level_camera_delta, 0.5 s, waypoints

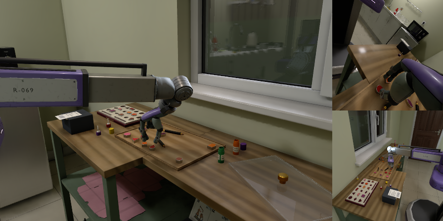R -70 376 877, -4 100 2, -89 -5 46, 27, tips 15 27 122, 24 69 123, 7 68 123, -8 32 78, -18 32 70. Base. Camera 429, -1 29 96, 100 3 0

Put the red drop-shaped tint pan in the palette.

R504510496499500500500t500500500i500500500m500500500r500500500l500500499 B500501500
